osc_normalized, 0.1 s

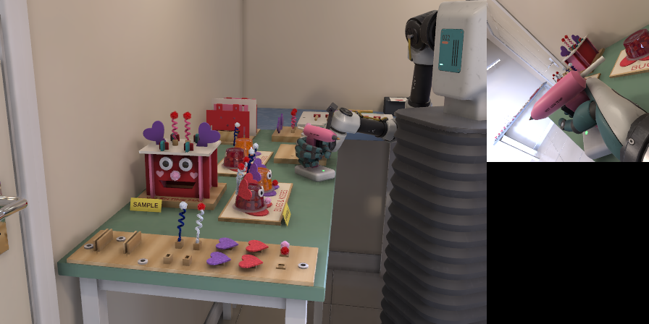R 406 -89 81, 17 98 -9, 98 -17 5, 1, tips 12 19 125, 19 35 102, 6 36 103, -9 24 76, -19 38 99. Base. Camera 1025 1143 434, -30 -91 -27, -95 32 0

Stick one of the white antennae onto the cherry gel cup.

[0.000, 0.002, -0.001, 0.000, 0.000, 0.000, -0.08, 0.001, -0.096, -0.006, 0.002, 0.103, 0.055, 0.000, 0.147, 0.053, -0.009, 0.219, 0.148, -0.004, 0.165, 0.039, 0.000, 0.000, 0.000]
